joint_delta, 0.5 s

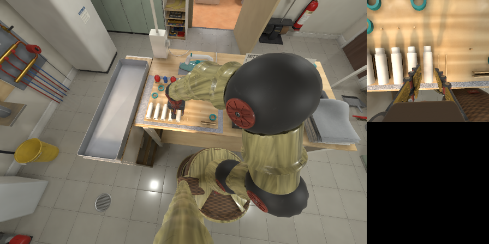R joints -37 -5 38 110 -8 32 48, 397 253 67, 12 -1 -99, -6 -100 0, 38. Torso joints 216. Base. Camera 32 198 796, 38 2 -92, 6 -100 0

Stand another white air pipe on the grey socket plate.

R499522525495487456520500
